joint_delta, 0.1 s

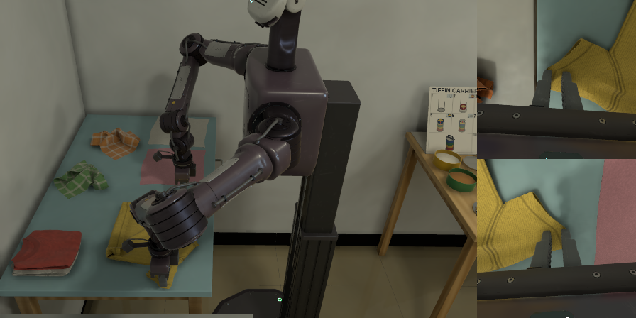R joints 83 45 -125 116 -55 -21 -24, 330 -184 875, 0 0 -100, 0 -100 0, 13. L joints 85 49 -125 113 -54 -17 -31, 355 216 875, 0 0 -100, 0 -100 0, 13. Torso joints 848. Base. Camera 205 1037 1868, -4 -82 -57, -100 2 4

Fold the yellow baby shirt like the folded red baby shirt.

R499499499498499501500499 L497499498498501499500501 B500500500
